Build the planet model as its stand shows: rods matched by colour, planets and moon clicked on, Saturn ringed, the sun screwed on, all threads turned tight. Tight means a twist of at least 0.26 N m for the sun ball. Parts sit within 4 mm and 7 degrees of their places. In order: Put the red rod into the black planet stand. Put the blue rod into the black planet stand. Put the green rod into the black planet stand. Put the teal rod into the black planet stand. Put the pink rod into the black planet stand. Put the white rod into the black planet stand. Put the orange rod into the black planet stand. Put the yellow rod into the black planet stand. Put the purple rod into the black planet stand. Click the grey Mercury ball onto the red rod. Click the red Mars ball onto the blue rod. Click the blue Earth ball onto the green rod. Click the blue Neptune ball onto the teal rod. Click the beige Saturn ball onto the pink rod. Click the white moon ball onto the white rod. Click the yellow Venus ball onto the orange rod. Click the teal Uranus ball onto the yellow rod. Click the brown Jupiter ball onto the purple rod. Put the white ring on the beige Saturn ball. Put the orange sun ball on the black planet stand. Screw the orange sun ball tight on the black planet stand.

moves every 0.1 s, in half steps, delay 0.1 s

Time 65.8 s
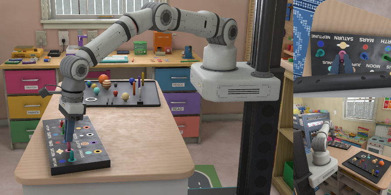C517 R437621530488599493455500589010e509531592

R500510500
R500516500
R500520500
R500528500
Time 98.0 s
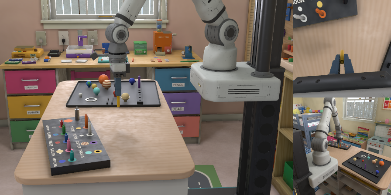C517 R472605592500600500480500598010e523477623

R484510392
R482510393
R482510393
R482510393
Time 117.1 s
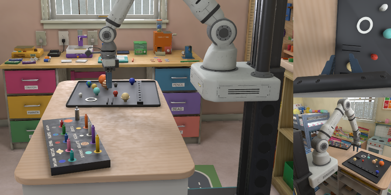C517 R459614671500600499480500598037e511480666

R502510611
R502508611
R502508611
R502510609
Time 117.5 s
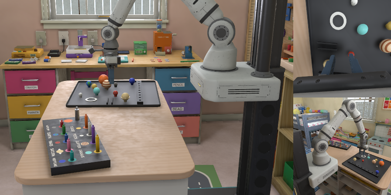C517 R460616692500600499480500598037e511482679

R502512609
R502512611
R502516611
R503520605
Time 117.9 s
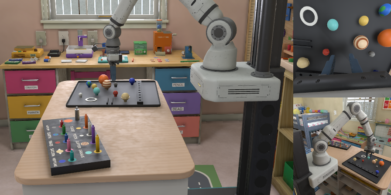C517 R460618715500600500479500598037e511487693

R503524597
R502528578
R501532558
R500528531
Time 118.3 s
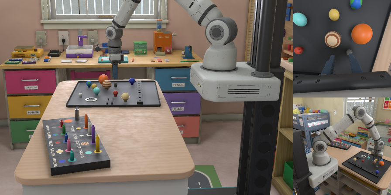C517 R461624735500600500480500598037e511495703

R499522513
R501512504
hold
R500502500
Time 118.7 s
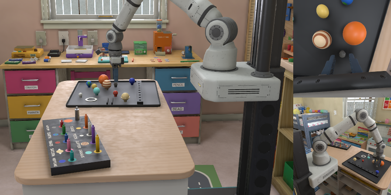C517 R461626737500600500480500598037e510497705

hold
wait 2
R500512500
R500524500
R500532500
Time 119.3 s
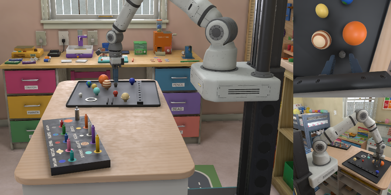C517 R461629737500600500480500598037e509498705

R500532500
R500526500
R500516500500500500464
hold
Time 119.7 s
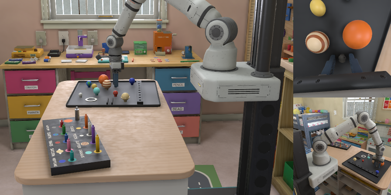C517 R461634737500600500480500598037e507502706

hold
hold
hold
hold
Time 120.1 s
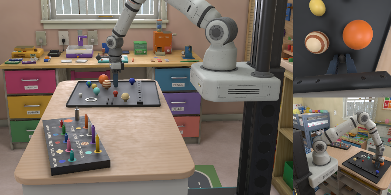C517 R461634737500600500480500598019e507502706

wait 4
R500500500
R500490500
R499476498
R497456488
R493438473
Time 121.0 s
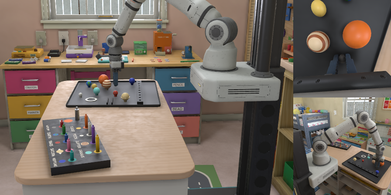C517 R461630737500600500480500598019e509498704

R488434445
R483442420
R477460403
R474474395
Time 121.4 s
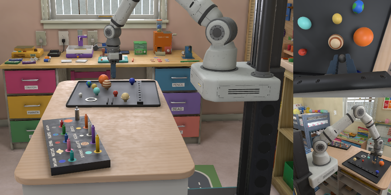C517 R457616721500600500480499598019e511488693

R474486393
R473492391
R473498389
R473498391
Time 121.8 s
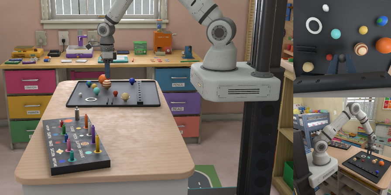C517 R452614701500600500480500598019e508485680

R473498391
R473498391
R473500391
R473500391
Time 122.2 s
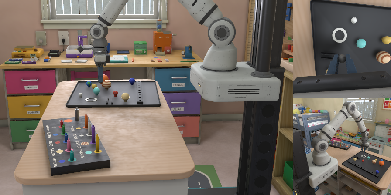C517 R445613674500600500480500598019e506485667

R473498391
R473498389
R473498389
R473500391
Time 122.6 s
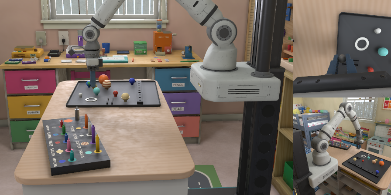C517 R440612654500600500480500598019e503488654

R473498391
R475498391
R473498391
R473500391
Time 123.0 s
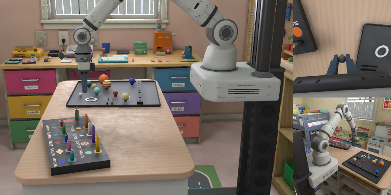C517 R434611631500600500480500598019e502492642

R473500391
R473500391
R473502391
R473506391
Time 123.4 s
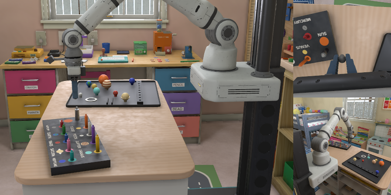C517 R428611607500600500480500598019e499501629

R474514395
R477522405
R483534426
R489538449
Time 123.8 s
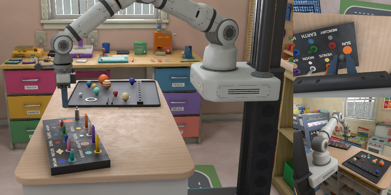C517 R423614586500600500480500598019e497514619

R493534475
R497524490
R499514498
hold
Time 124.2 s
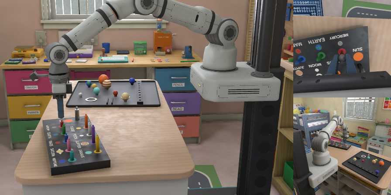C517 R421620581500600500480500598019e495519617

hold
hold
R500504500
R500506500
R502508499
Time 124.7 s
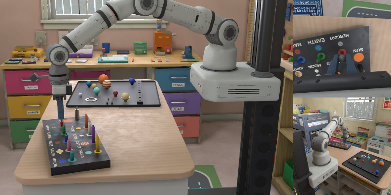C517 R421621581500600500480500598019e495520617

R502508501
R501510502
R500514500
R500520500
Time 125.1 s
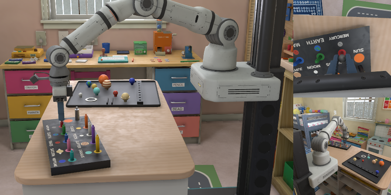C517 R422623581500600500480500598019e495521617

R500526500
R500536500
R500544500
R502544501
